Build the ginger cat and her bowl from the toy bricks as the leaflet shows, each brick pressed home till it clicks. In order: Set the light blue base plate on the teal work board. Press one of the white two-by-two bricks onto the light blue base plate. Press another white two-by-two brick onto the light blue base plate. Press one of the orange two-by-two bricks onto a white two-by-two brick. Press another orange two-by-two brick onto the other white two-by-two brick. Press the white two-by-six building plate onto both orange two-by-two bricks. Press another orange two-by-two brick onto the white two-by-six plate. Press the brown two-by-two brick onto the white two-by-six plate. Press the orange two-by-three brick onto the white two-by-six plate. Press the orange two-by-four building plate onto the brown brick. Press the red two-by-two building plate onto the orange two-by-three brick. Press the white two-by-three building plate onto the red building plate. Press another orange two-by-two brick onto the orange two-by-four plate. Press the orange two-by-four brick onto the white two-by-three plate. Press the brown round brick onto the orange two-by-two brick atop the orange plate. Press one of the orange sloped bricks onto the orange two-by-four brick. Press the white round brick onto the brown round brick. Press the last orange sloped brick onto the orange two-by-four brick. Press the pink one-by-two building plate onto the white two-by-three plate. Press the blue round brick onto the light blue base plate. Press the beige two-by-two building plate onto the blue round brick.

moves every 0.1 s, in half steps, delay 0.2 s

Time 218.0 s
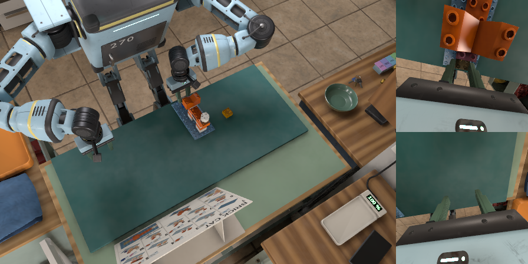C562 R426768369500600500414500448060e350715381 L497789443509599485416500447031e564722473

L504506496
L502506498
L502512498
L500518500
L500522500
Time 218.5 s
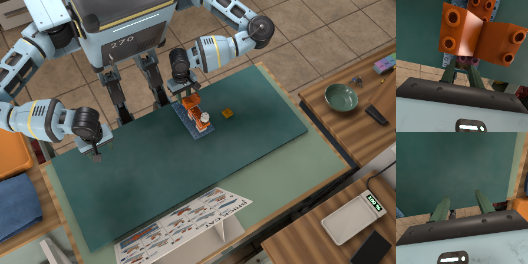C562 R426768370500600500414500448060e350715381 L497791442509598485416500446031e565723473

L500522500
L500522500
hold
hold
hold
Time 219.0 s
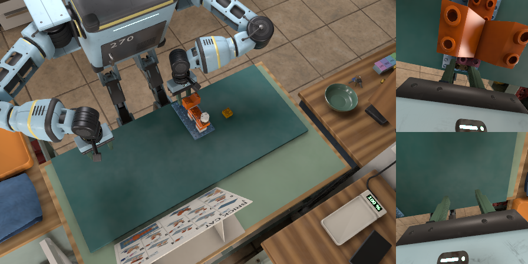C562 R426768370500600500414500448060e350715381 L498792442509598485415500447031e564723473

L500524500
L500524500504498504500
hold
L500522500
L500512500502500502500
L500502500502500500511
L500500500
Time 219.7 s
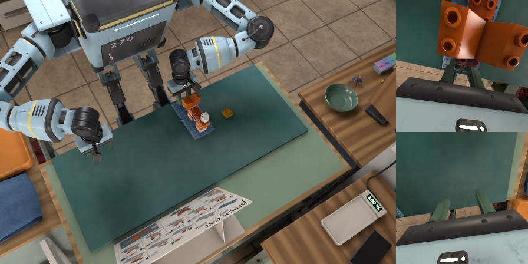C562 R426768370500600500414500448060e350715381 L498792442509599486416500446031e565723473

hold
hold
hold
hold
L496488504
L497472508
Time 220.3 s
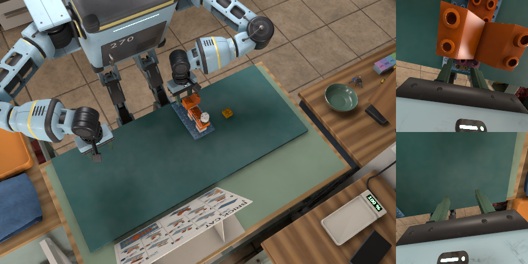C562 R426768369500600500414500448060e350715381 L498792442509599486416500446042e564723473

L499450516500500502500
L508432525500500502538e519452517
L539430535504500502500
L569440539508500503500
L591458539510500505500
